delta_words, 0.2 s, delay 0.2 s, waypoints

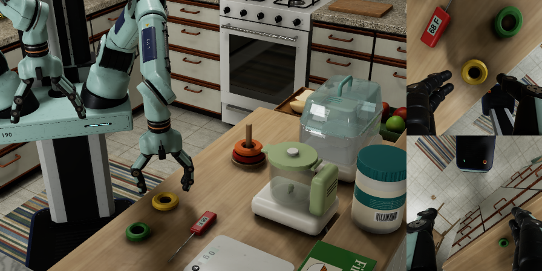R -449 699 1384, 0 100 0, 98 0 18, 152, tips 0 -92 177, 15 90 178, -15 90 178. L -132 872 1276, 1 100 1, -98 1 -18, 95, tips 0 60 177, 15 -58 179, -15 -58 178. Camera 939, -1 49 87, 100 3 0

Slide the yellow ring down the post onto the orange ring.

R right 1 tipaway 0 L right 1 tipaway 0 open 1t500500500i500500500m500500500
